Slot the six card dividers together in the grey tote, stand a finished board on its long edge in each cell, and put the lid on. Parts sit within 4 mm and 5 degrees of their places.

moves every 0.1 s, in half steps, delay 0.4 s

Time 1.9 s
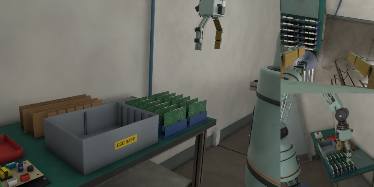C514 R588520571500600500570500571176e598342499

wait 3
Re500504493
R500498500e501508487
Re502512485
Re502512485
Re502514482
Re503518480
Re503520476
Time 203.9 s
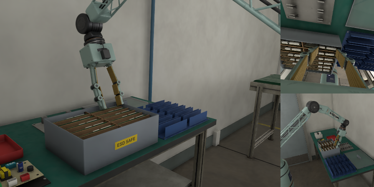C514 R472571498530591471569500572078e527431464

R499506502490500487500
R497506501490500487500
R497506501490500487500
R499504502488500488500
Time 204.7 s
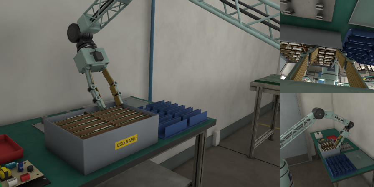C514 R471571499544579458569500572078e518451472

R499502502497500498500
hold
hold
hold
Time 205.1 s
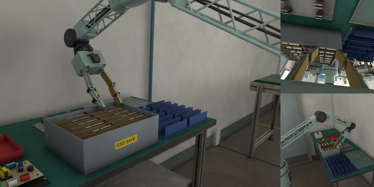C514 R470571499549573453569500572078e515460475

R500500500500500500487
hold
hold
hold
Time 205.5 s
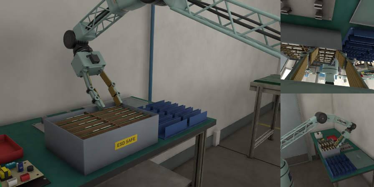C514 R470572500550572452569500572078e514462476

hold
hold
hold
hold
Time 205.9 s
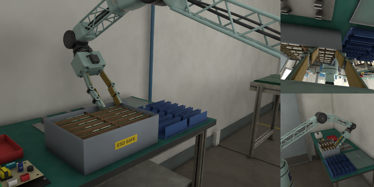C514 R470572500550572452569500572074e514462476

R500496500
R501490498
R502484497506498506500
R504482493510496511500
R503490495512494512500
R500498500509494508500
R497506501504496505500
R497510501502498504500
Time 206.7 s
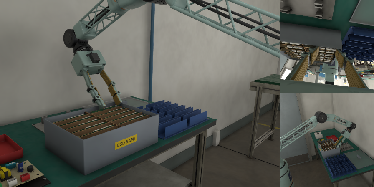C514 R470570499549573453569500572074e515460475

R500512500
R500510500
R499506502502500501500
hold
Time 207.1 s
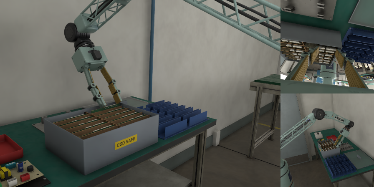C514 R470569499546578459566500575074e517451471

R500500500
hold
R500500500500500500510
R500500500500500500504
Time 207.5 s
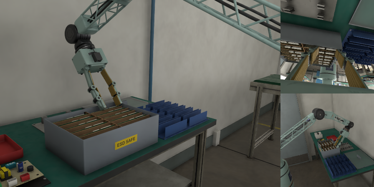C514 R470571499546579460566500575074e517451471

hold
hold
hold
R500498500
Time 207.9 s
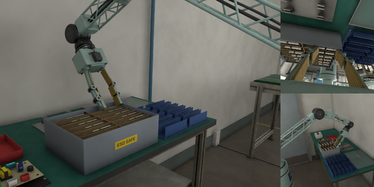C514 R470571499545580460566500575074e517451471

R500492500
R499472502
R501454506
R503450523504500505500
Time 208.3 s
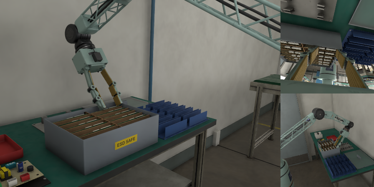C514 R470571499545580460566500575078e517451471

R504458543510502511500
R508476564517502518500
R512492580523502524522
R513502590527502528500
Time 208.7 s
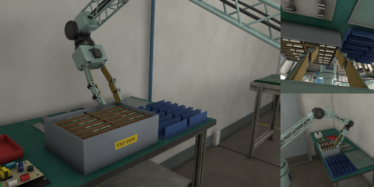C514 R470566499545580460566500575078e518448470

R510502595529502529500
R511500596529502529500
R510502598531502531500
R512502599531502531500
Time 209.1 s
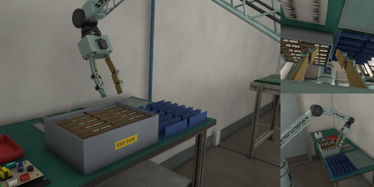C514 R472561511536588468567499574078e526439471

R511502596532502529500
R511502596532502529500
R510500595532502529500
R511500596531502531500
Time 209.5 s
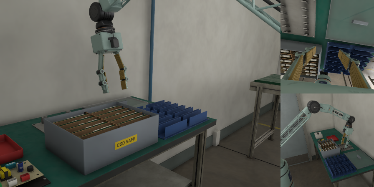C514 R474561531517597484569500573100e538427473

R510502598531502531500
R513502597531502531500
R511502593532502529500
R509500576528502524500
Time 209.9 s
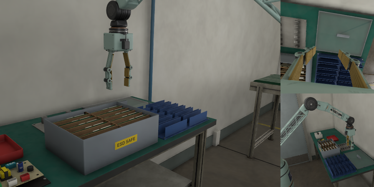C514 R476562550498600503570500571100e549419474

R506500555520502517500
R504502531511502509500
hold
R500500500503500502500
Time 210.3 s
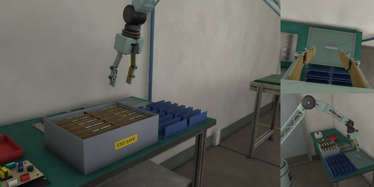C514 R478562570478595521571501571100e558415477

hold
hold
hold
R499500502 B499500500
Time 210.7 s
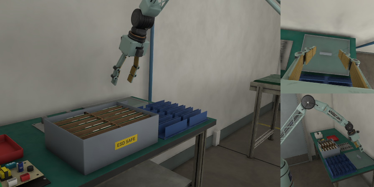C514 R479562578471591529571500570100e561414479

R497500505 B498500500
R496500507 B496500500
R493500507 B495500500
R490502508 B493500500
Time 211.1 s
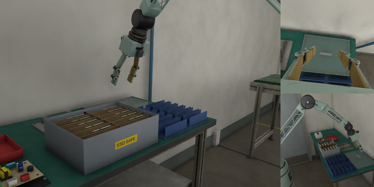C514 R479562578470591530571500570100e562413478

R488502512 B492500500
R487500513 B491500500
R486498515 B490500500
R483500516 B488500500
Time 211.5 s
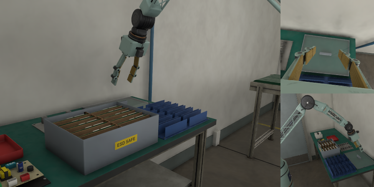C514 R479562578470591530571500570100e562414478

R481500519 B487500500
R481500519 B486500500
R477500521 B485500500
R477500521 B484500500
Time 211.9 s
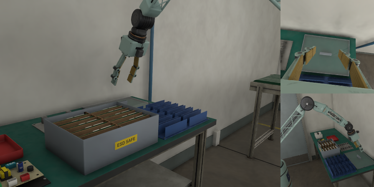C514 R479562578470591530571500570100e563417477

R476498523 B484500500
R476500523 B483500500
R475502525 B483499500
R475500525 B483499500
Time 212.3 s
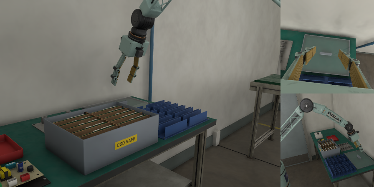C514 R478562578471591530571500570100e565420475

R474500526 B483500500
R474502524 B482500500
R475498525 B482500500
R475500525 B482500500
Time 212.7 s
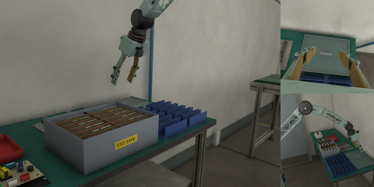C514 R479562578471591530571500570100e567425473

R474502524 B483500501
R478500524 B484500500
R477500521 B484500500
R479500522 B485499500
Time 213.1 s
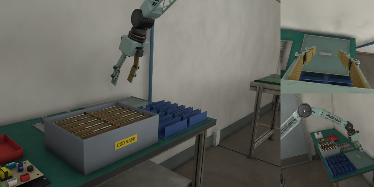C514 R479562578471591530571500570100e569431471

R479500520 B485499500
R481500519 B487500500
R481502516 B488501500
R483500516 B489500500
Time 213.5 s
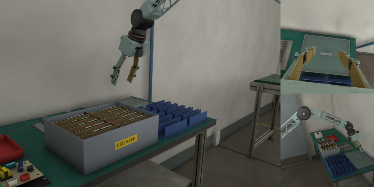C514 R478562578471591530571500570100e571436469

R485500512 B490499500
R489500514 B491500500
R489500510 B493500500
R490500508 B494500500
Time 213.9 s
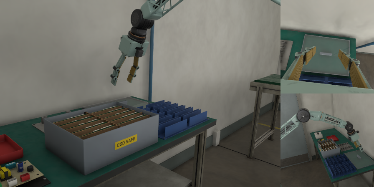C514 R478562578471591530571500570100e573442468

R496500507 B496500500
R493500503 B497500500
hold
hold
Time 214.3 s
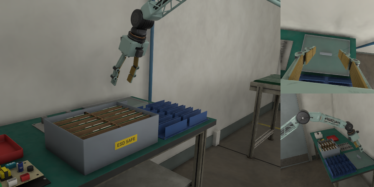C514 R478562578470591530571500570100e574445467

hold
R498522499
R498548499
R496582500500498500500
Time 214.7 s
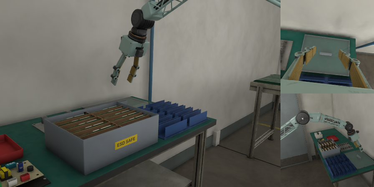C514 R478562578470591530571500570100e574446466

R497594498
R498590499
R498578499
R500558500
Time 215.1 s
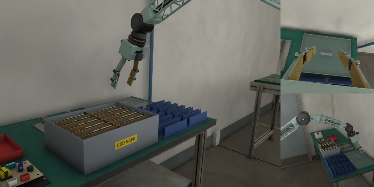C514 R478569578470591530571500570100e573448467

R500546500
R500524500
hold
R501500498
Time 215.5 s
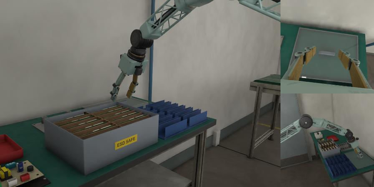C514 R478586578470591530571500571100e571457470

R501500498500500500470
hold
hold
hold
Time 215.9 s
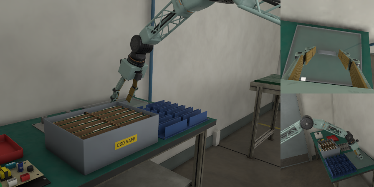C514 R478591578470590530571500571100e570460471

hold
hold
hold
hold
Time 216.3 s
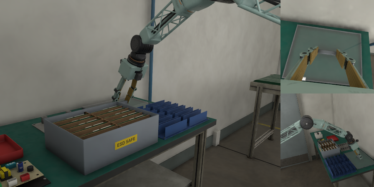C514 R478591577470590530571500571079e570459471

R499476502
R499446502
R502408501
R502388497
R501382484
R496388465
R493412435
